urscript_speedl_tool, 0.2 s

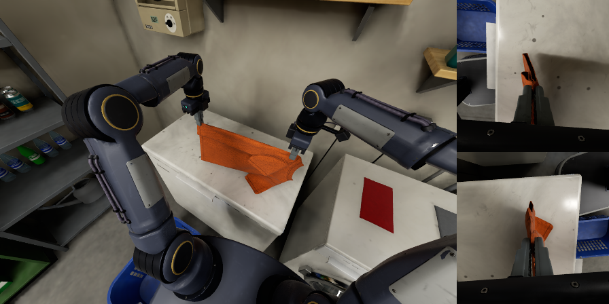R 225 417 351, 0 100 1, -53 1 -85, 5. L -120 415 534, 1 100 2, 52 -2 85, 3. Base. Head 20 49. Camera 687, 0 75 66, 100 0 0

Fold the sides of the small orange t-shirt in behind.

speedl(in_tool([-0.001, 0.115, -0.086, -0.03, 0.02, 0.00]), a=5) # right
rq_move(240) # right
speedl(in_tool([-0.002, -0.115, -0.084, 0.03, 0.01, 0.00]), a=5) # left
rq_move(254) # left
set_base([0.000, 0.000, 0.00])
set_head([0.00, 0.00])
